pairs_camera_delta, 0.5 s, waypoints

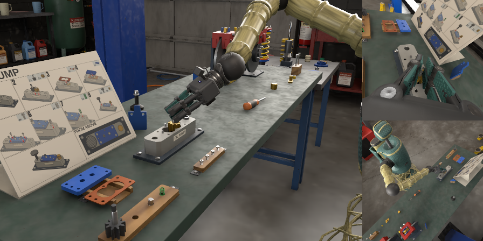R -20 -24 1059, -77 62 -15, -42 -32 85, 11. Camera 453, 0 -93 -36

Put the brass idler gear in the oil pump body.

position x=+0 y=+10 z=+4 rotation rx=+0.0 ry=-0.1 rz=+0.4 grip=-11
